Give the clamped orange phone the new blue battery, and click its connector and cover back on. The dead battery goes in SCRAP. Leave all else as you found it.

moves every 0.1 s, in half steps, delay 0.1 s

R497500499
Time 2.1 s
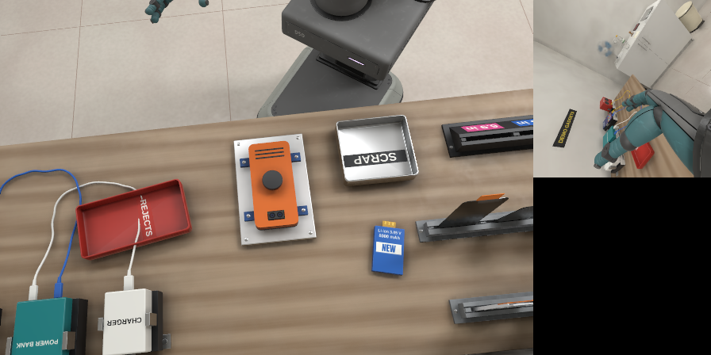C569 R460623364473490404411542521080t513490603i518589604m503590605e546602461

R503508495504498501500
R510520486513496502500
R525540473527492504500
R536560458541486507500
R548574443553480512500
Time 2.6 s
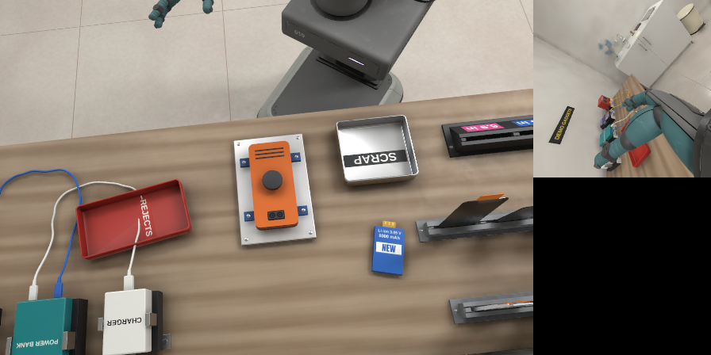C569 R461625362475495403411540521080t513490603i518589604m503590605e547602459

R556582435560476515500
R561588431563472517500
R560592429563470519500
R560600429565468516500
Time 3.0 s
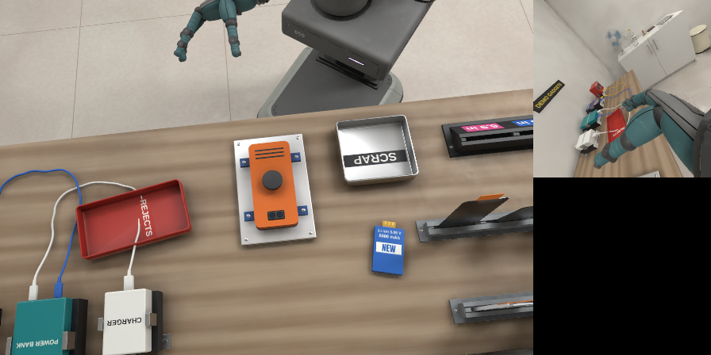C569 R472640351487527405405524520080t513490603i518589604m503590605e556603444

R558604429563466517500
R557610432560466515500
R554612435556466517500
R550612441552468516500
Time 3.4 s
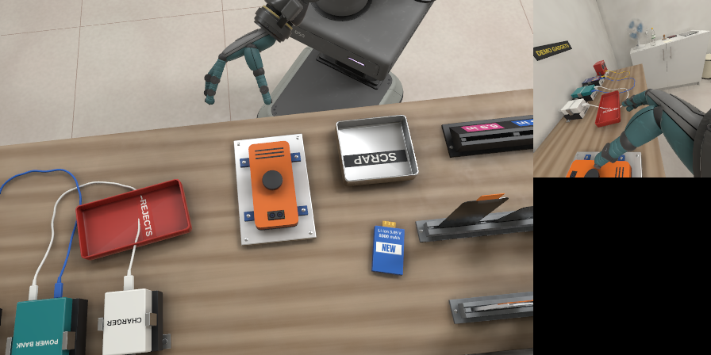C569 R482657340499557418401509508080t513490603i518589604m503590605e561606430

R545608447545470514500
R538590457535476511500
R528568469526482508500
R517542482516488505500
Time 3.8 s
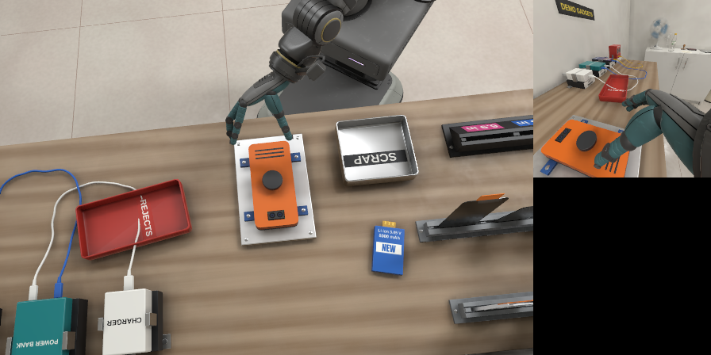C569 R489674333505575434400501493080t513490603i518589604m503590605e561609420

R508522491509494501500
hold
hold
hold
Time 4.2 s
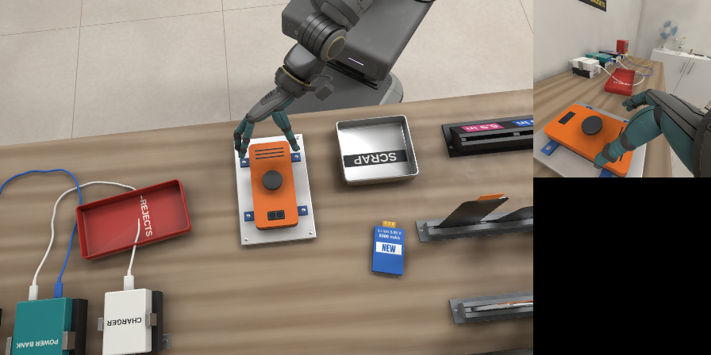C569 R491678331506579439401500490080t513490603i518589604m503590605e561610418

hold
hold
R497498499
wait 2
R497500499
R499510490
R502522480
R502532474
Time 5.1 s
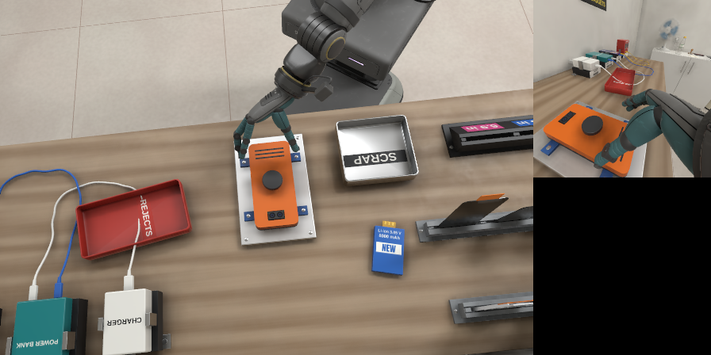C569 R491679330506579439401500490080t513490603i518589604m503590605e560611416

R502536474
R500538481
R501536489
R501534496
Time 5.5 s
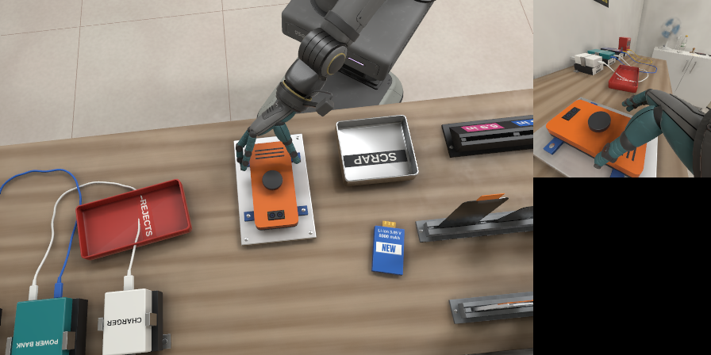C569 R491684327506579439401500490080t513490603i518589604m503590605e559612413

R500530500
R498520501
hold
hold
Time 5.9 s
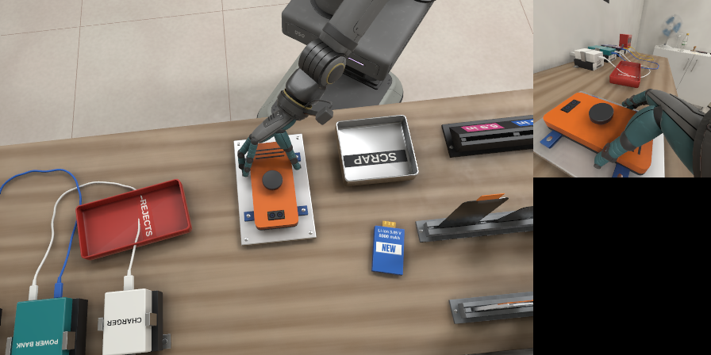C569 R491689326506579439401500490080t513490603i518589604m503590605e557612410

hold
hold
Rt500505501i500495501m500495500
hold
Rt500504501i500495501m500495500
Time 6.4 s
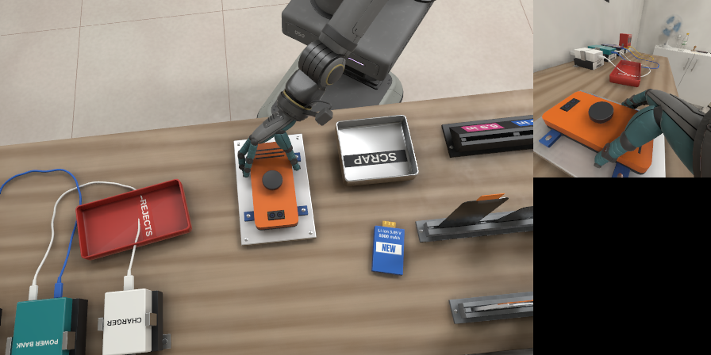C569 R491690326506579439401500490080t513492604i518585605m503586605e556612410

Ri500499500m500495500
Rm500495500
Rt500504501i500499500m500499500
Rt500523502i500486502m500494500
Rt501544498i499473501m500487500
Rt503557491i499463498m500480499
Ri499463498
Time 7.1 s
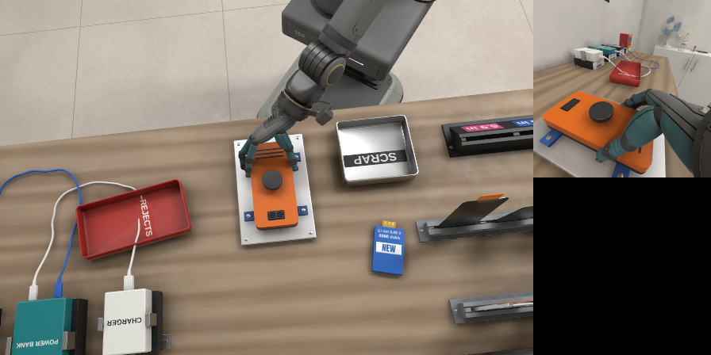C569 R491690326506579439401500490075t513496605i518583605m503584605e556612410

hold
hold
hold
R496490499
R496480499
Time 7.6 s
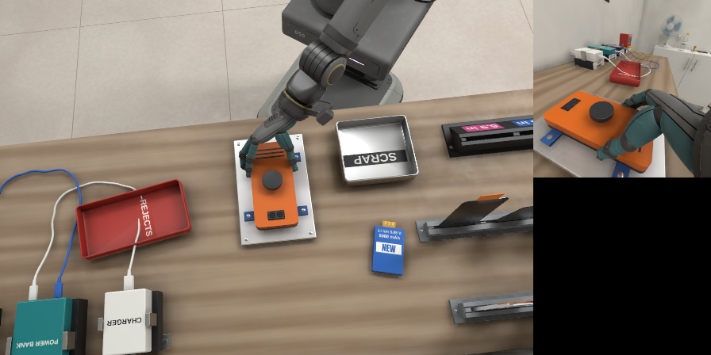C569 R492689326506579439401500490074t513497605i518583605m503584605e557612410

R496470499
R496462501
R499474503
hold
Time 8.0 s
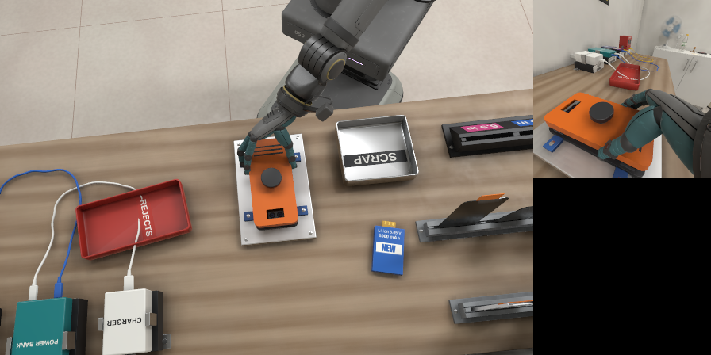C569 R491685326506579439401500490074t512497605i518583605m503584605e559612412

hold
hold
hold
R497482499498500501500t502546495i499468500m501482499
R501466496496502501500t501538498i499473501m501484500
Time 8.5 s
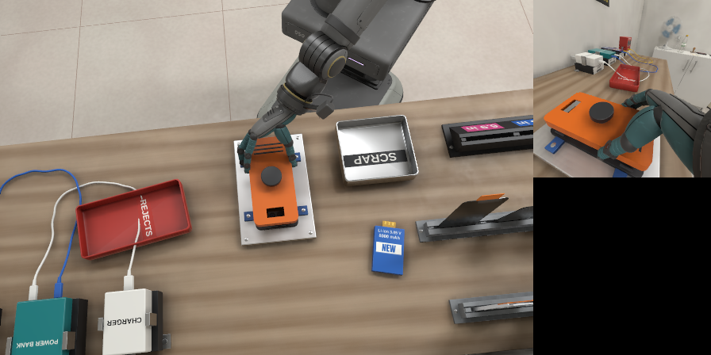C569 R491684326506579439401500490074t512497605i518583605m503584605e560612412

R509460476t501534499i499476501m501486500
R522466452497502503500t501530500i499478502m500487500
R535478416t501528501i499480502m500488500
R547488391497500503500t501526501i500481502
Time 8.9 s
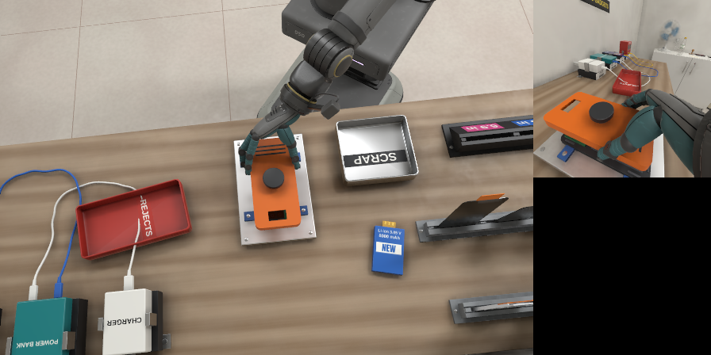C569 R493678322505578437400499491075t512497605i518584605m503584605e564615412

R556496371t501525501m500489500
R560502366t501525501i500482502m500490500
R563504362t501524501
R562504365i499483502
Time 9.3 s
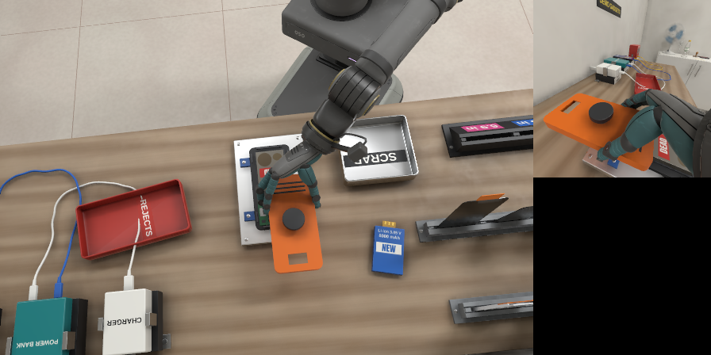C569 R502677302504577437400498491075t512496605i518583605m503584605e570630401

R555506376501500502500t501523502
R548514393e452568440
R533536423499498503500e458546457
R519558451i499484502m500491501e470532474
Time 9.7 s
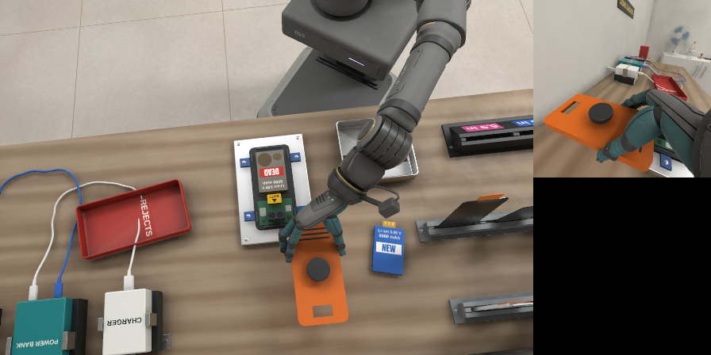C569 R511679282503578437400497491075t512495605i518583606m503584605e566645390

R509568476e487528486
R503568490498500501500e495522491
R501554497e499514496
R500540500e499508498
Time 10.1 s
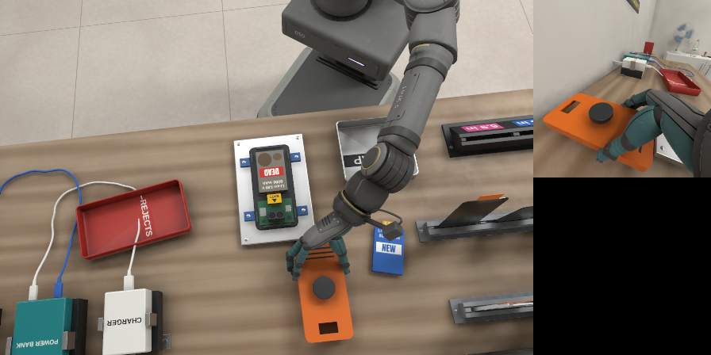C569 R513691277503577437401496491075t512495605i517583606m503584606e562650386

R498522501
hold
hold
hold
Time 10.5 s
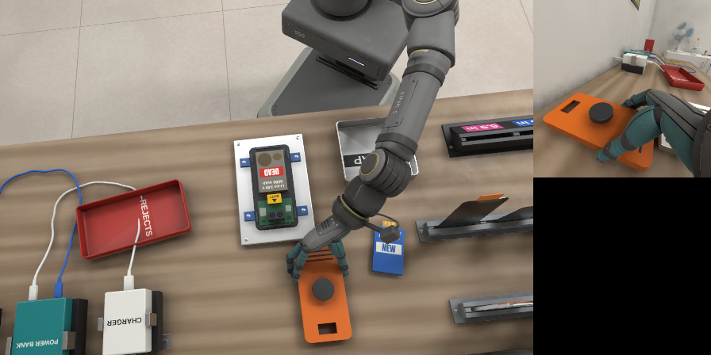C569 R513694277502577437401496491075t512495605i517583606m503584606e562651386

Rt501517502i500488502m500493500
R498498501t500506501i500496501m500498500
R498496501t500499500i500501500m500501500
R498492501t500499500i500501500m500501500
R498474501t500499500i500501500m500502500
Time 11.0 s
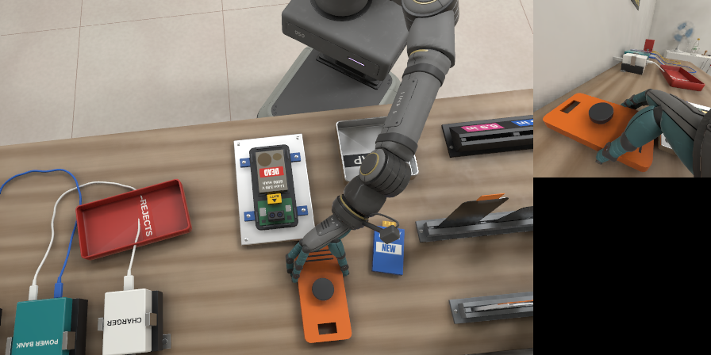C569 R513693277503577437401496491080t512493604i518585605m503585606e562651386

R499454503499500498500t500499500i500502500m500502500
R494436508501500496500t500498499i500502499m500503500
R491430516i500502499
R486442526501500496500m500502500
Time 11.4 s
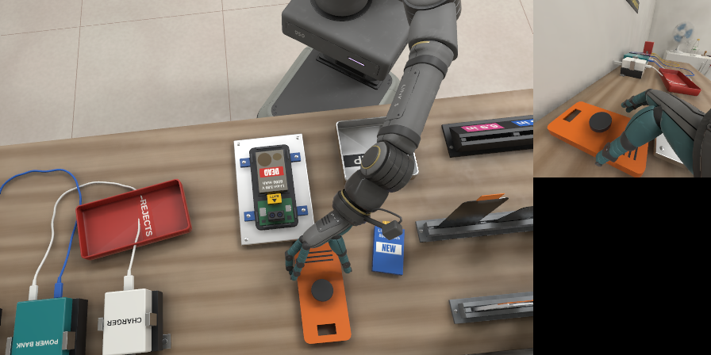C569 R513687278503577437400497491080t512492604i518586605m503587606e562648386

R483460531501500496500t501498500i500504499
R487478525m500501500
hold
hold
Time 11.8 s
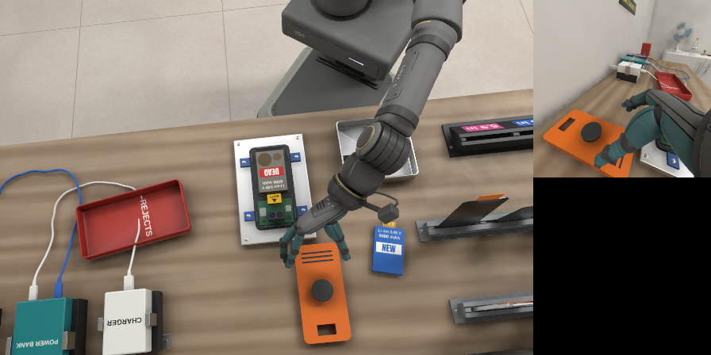C569 R511680282505577437400499491080t513489603i518588605m503589606e562641389

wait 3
Ri499501500m500495500
Ri498501499m500474495
R498500501i496501499m501454478
Rm502456463
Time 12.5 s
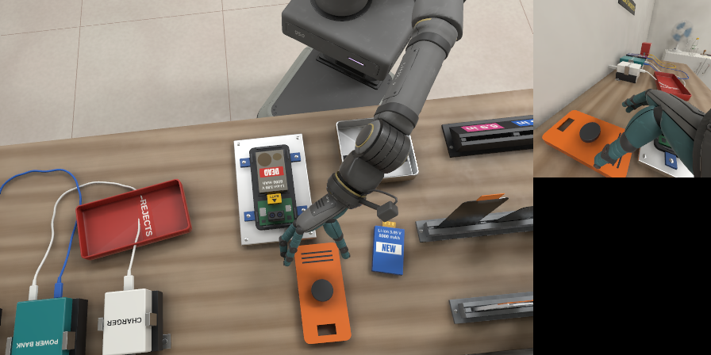C569 R510680282505577437400499491079t513489603i516589604m503574604e563640389

Ri497500500m502473465
hold
hold
Rm500499495
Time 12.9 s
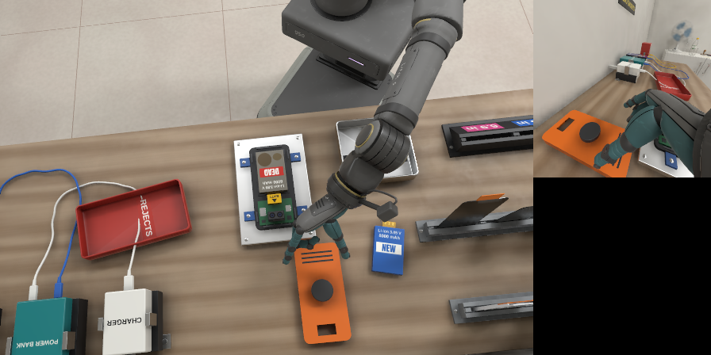C569 R510680282505577437400499491061t513489603i513589604m505537568e563640389

R497498503t500507501i500497501
R489498517506500498500t500511498i500492501
R477498537513500500500t500514493i500489496
R457498567523498501500t500513488i500488492
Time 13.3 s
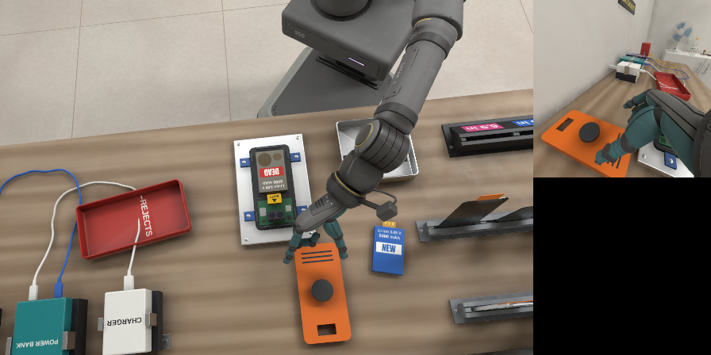C569 R510680283505578437400499491053t513495604i513586605m505537563e563640390

R442498596530498502500t500511488i500488486
R431500614537498502500t500511492i500490490
R429502619539498502500t500504496i501491494
R437508606537500502500t500503499i500497499
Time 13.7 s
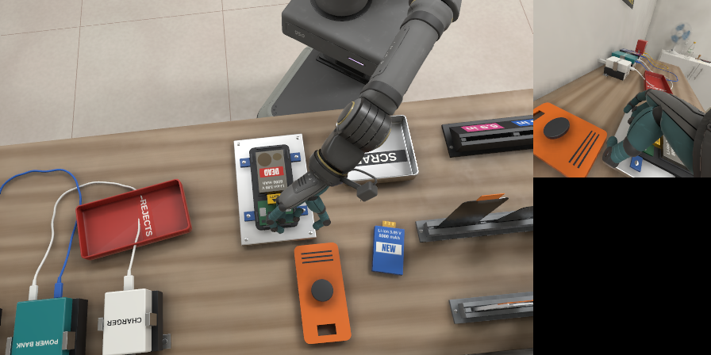C569 R502680296505586449401500490029t513511592i513569593m505536563e562632394

R449514585530500502500i500499500
R466524554t500505499i500497499m500500499
R481530530t500501500i500498500
R491526511t500502500i500496499
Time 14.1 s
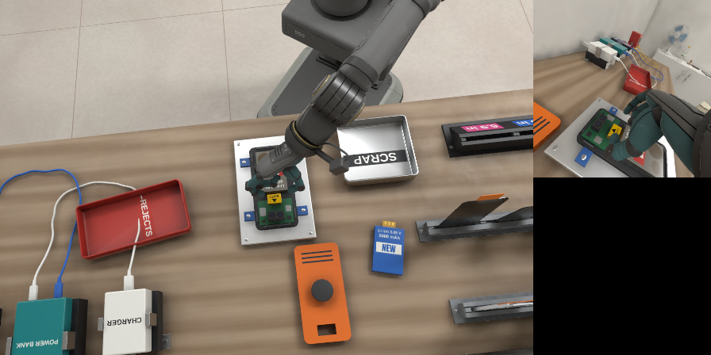C569 R494682311504593464401500490024t513514590i513565592m505536563e561626397

Rt500506499i501493498m500500498
Rt500499500i500501500m500500501
Rt500499500m500500501
hold
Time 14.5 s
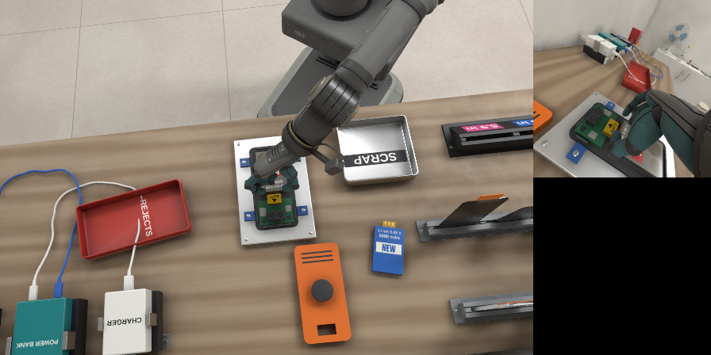C569 R493686313504594466401500490018t513517590i514561591m505536562e561627397

hold
R498512494
R498524488
R497534486
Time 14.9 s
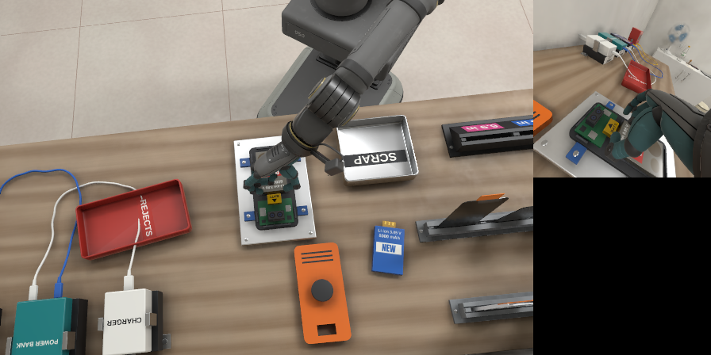C569 R493686313504594466401500490022t513515590i514564591m505536563e561627397

R499534490
R501524496
hold
hold
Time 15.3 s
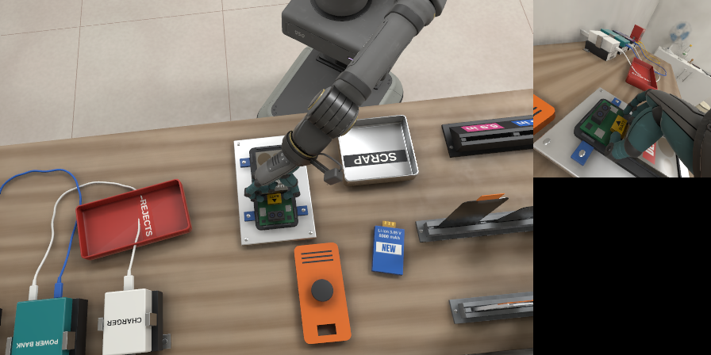C569 R493691311504594466401500490022t513515590i514564591m505536563e561630394

Rt500502500i500497500
R498500501t501504500i501495500
hold
Rt501504500i501495500
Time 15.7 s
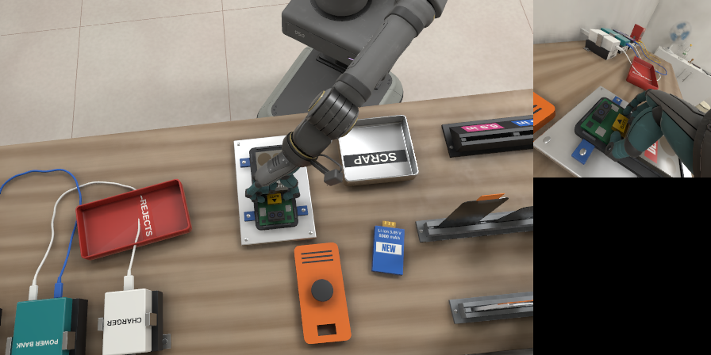C569 R493692311504594466401500490019t513517590i514561591m505536563e561630394

Ri500495500
Rt500502500i500495500
Ri500498500
Rt501508497i502491496m500500499
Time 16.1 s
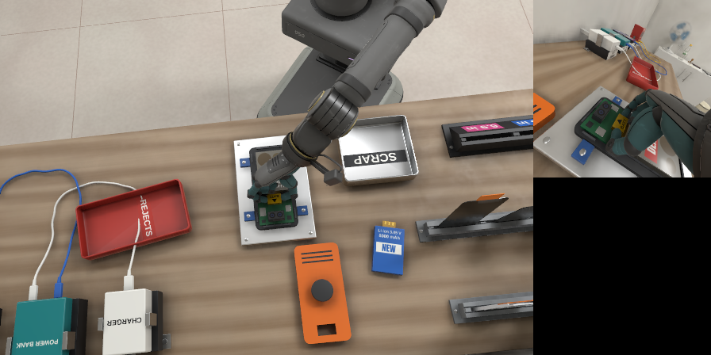C569 R493692311504594466401500490012t514521590i515556591m505536562e561630394

Rt502518492i504482489m500500497
Rt503525487i505476483
Rm500500497
Rt503527485i506474482m500500497
Rt503527485
Rm500500497
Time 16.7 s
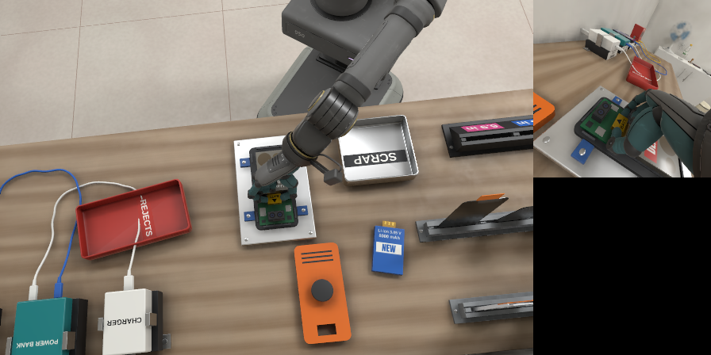C569 R493692311504594466401500490011t515522591i515556592m505537559e561630394

hold
hold
R497492499t503526484m500500498
R497482499501500502500
R497474499
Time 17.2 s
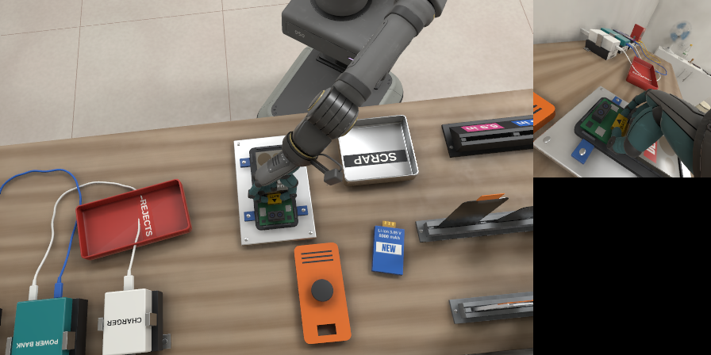C569 R493692311504594466401501490011t514522591i515556592m505537555e561630394

R497468499i506474480m500501498
R498474501
R498488501
hold
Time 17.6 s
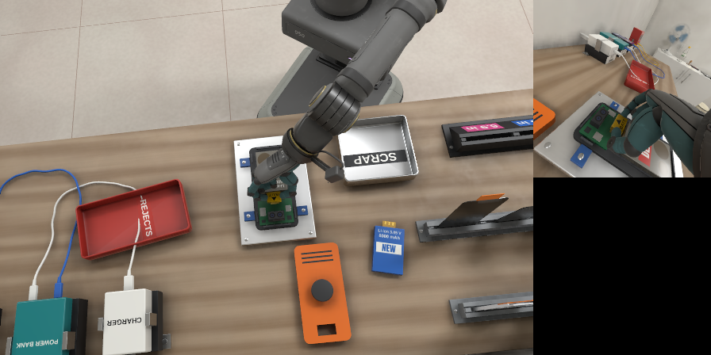C569 R493688311503594466401500490012t514522592i514555593m505537553e561629395

hold
hold
hold
R493484504503498501500t502523486i505477483
R482472510504498501500t502519489i504480486
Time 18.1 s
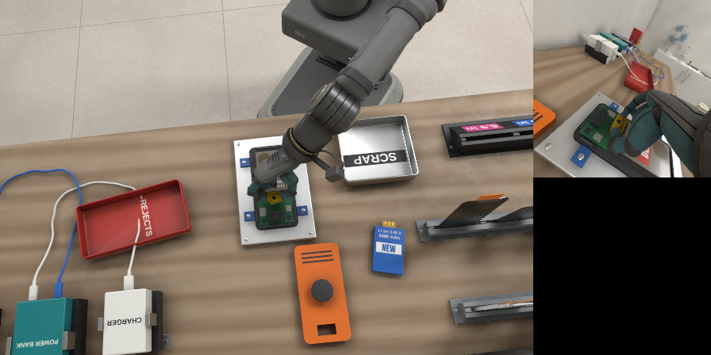C569 R493687311503594466401500490012t515522592i514555593m505538553e561629395

R452470527504498501500t501516491i503483489
R418480545t501514493i503484491e456462508
R386490562t501512494i501486492
R371496573i497487492
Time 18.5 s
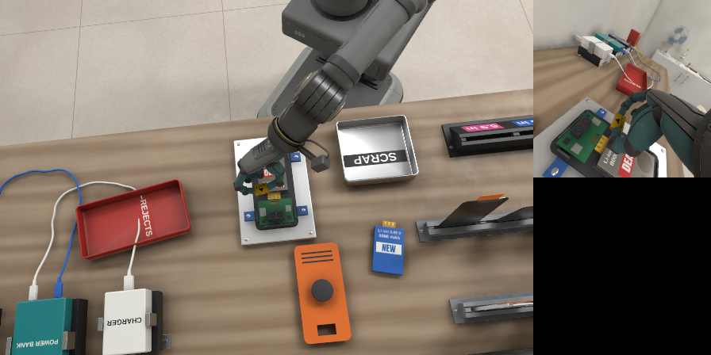C569 R485683315503595468401499489011t514522591i521555593m505538553e558626396

R364500578t501510495
R368502577i499488493
R389518565501500502500t501509496i502488494
R416536550i502489494
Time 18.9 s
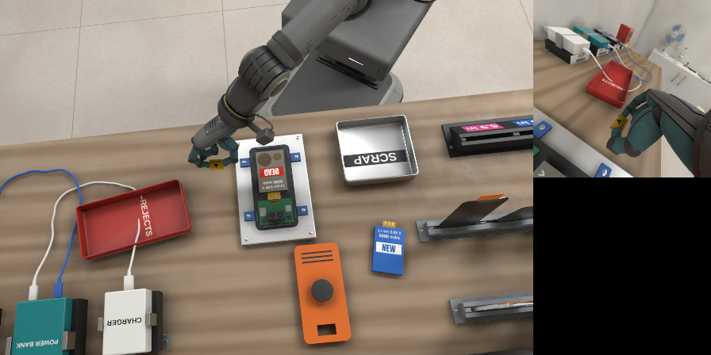C569 R464683327503595468401500488012t515522591i514556592m505538553e546619397

R449556530
R474566515
R491560505
R497546503t500509496
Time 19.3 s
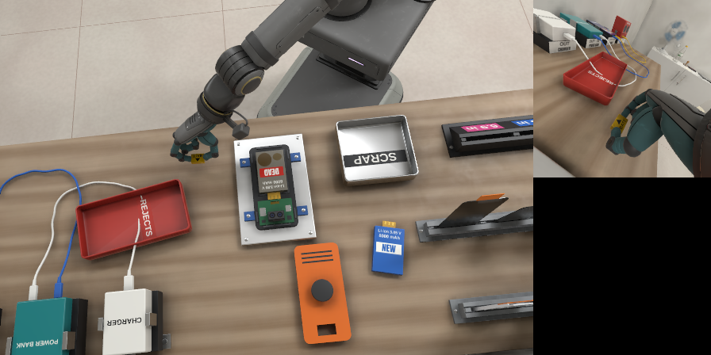C569 R455692332503595469401499488012t515522591i514555592m505538553e538618396

R498526501
R500512500
hold
hold
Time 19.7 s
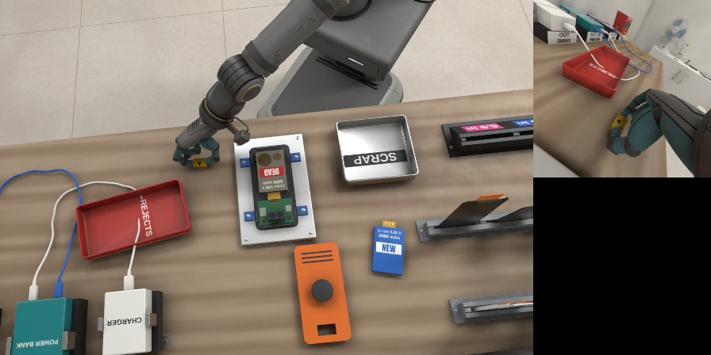C569 R455697332503595469401499488012t515522591i514555592m505538553e537620395

hold
Rt500507497i502492496
R498498501t500502499i501497499
Rt500499500i500501500
Rt500498500i499501500
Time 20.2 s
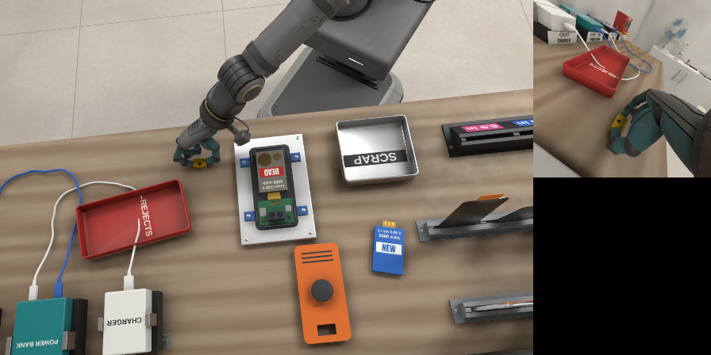C569 R455696332503595469401499488013t515521591i515556592m505538553e537620395

Rt499497500i499502500
Rt500497500i500502500
Rt499494500i499506500m500500501
Rt499494499i499508499m500499505
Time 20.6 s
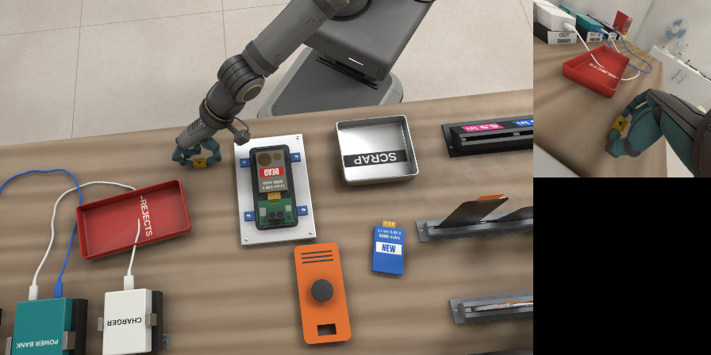C569 R455696332503595469401499488018t515517591i514559592m505538553e537620395

Rm500500505
Rm500500505
R500486500m500500505
R500466500i500501500
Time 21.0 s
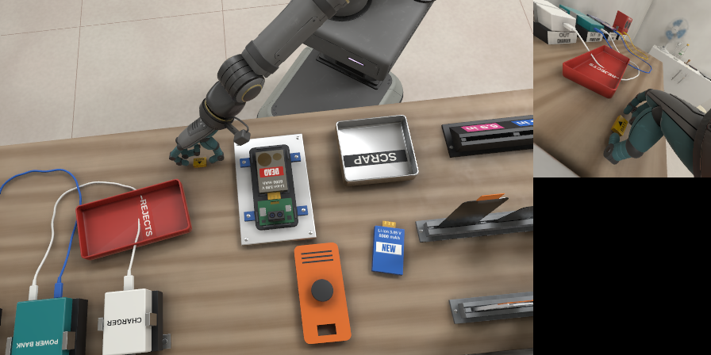C569 R455696332503595469401499488026t514513590i513566591m505537558e537620395

R503446501t499495502i499507503m500500503
R508432499497500499500t499489509i499512510
R532436500489500498500t500486513i500516513m500500501
R566452496475500496500t501483511i501516509
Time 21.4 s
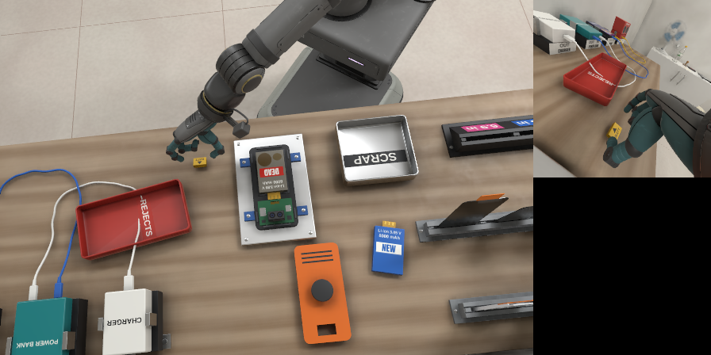C569 R456688332503595468401499488037t513506596i512575598m505537562e538618397

R604472494462502494500t501487505i501510503
R628486492453502493500t500491501i501505500
R635496494451502493500t499496499
R627498495454502495500
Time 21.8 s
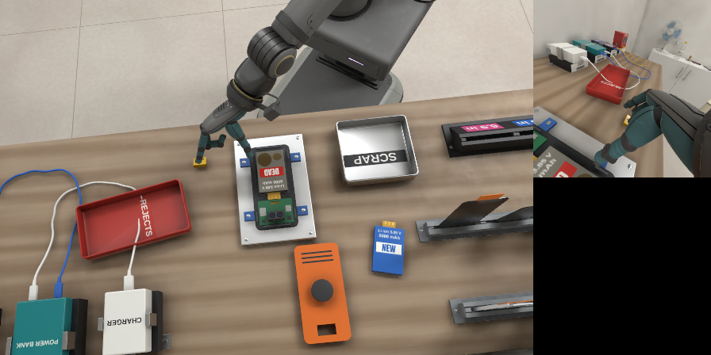C569 R472683330505586449401499489059t514490604i513589604m505537562e546611406

R602500497462500494500
R577500497473500494500
R548500498482500498500
R525500498491500499500
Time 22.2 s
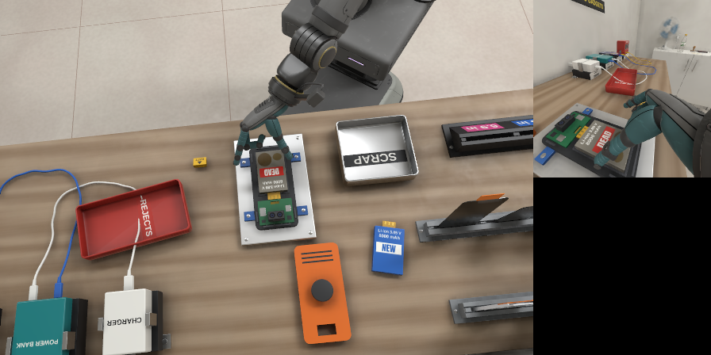C569 R489682329507574433401500490061t513489603i513589604m505537562e551607416

hold
hold
hold
hold
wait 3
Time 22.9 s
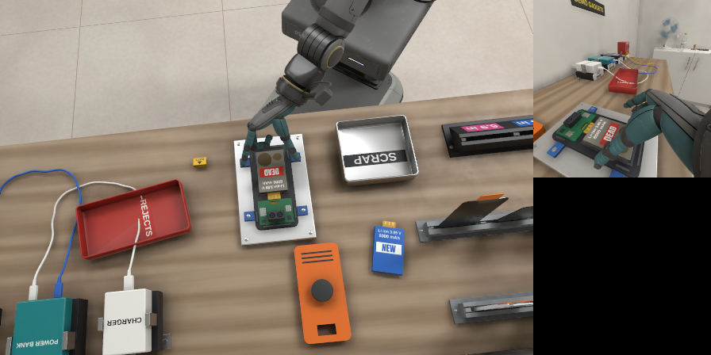C569 R491682328507572431401500490061t513489603i513589604m505537562e552606418

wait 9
R500510494t500504502i500493502
R501520489t500507502i500491502
R499528485
R500530487i499495500
R499528492t500503500
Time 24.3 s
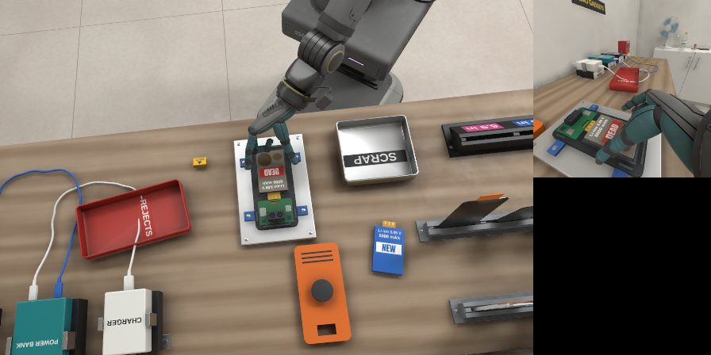C569 R491685327507572431401500490052t513494604i513581606m505537562e551607416

R501524496499500498500
R499516498
Rt500501499
Ri500497500
